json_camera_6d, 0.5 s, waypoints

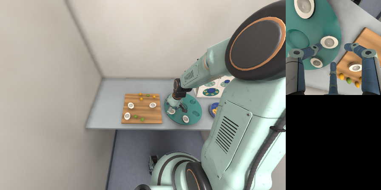R 205 94 693, 0 57 82, -100 -5 4, 62, tips 0 -39 147, 34 20 147, -34 19 147. Base. Head 0 54. Camera 642, 0 -58 -81
{"arm": {"position": [0.205, 0.094, 0.693], "rotation": [-0.065, 0.817, -0.573, -0.998, -0.052, 0.040], "gripper": 0.062, "thumb": [0.000, -0.039, 0.147], "index": [0.034, 0.020, 0.147], "middle": [-0.034, 0.019, 0.147]}, "base": [0.000, 0.000, 0.000], "head": [0.000, 0.950]}

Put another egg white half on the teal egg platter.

{"arm": {"position": [0.080, 0.051, 0.714], "rotation": [-0.047, 0.817, -0.575, -0.999, -0.038, 0.028], "gripper": 0.064, "thumb": [0.000, -0.040, 0.147], "index": [0.034, 0.020, 0.147], "middle": [-0.035, 0.020, 0.147]}, "base": [0.000, 0.000, 0.000], "head": [-0.002, 0.950]}
